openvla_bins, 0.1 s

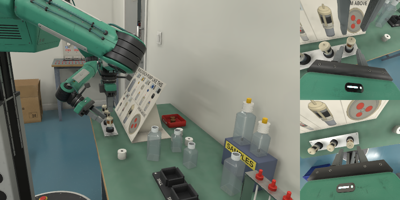R -188 34 1059, -3 95 31, 32 30 -90, 44. L -231 87 1080, 80 60 10, -11 31 -95, 42. Base. Camera 1280, 3 -95 -31

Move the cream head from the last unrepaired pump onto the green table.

128 132 129 128 128 128 102 128 129 129 128 128 128 97 128 128 128
